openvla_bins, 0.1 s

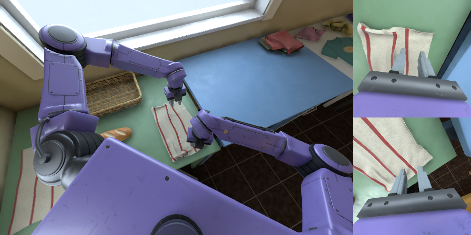R 90 118 596, 1 47 88, 99 11 -7, 28. L -6 -78 706, 0 47 88, 94 -31 16, 32. Base. Head 26 62. Camera 1425, 0 -47 -88

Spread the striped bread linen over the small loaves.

121 129 129 128 123 118 76 123 130 128 128 129 127 86 128 128 128 128 128
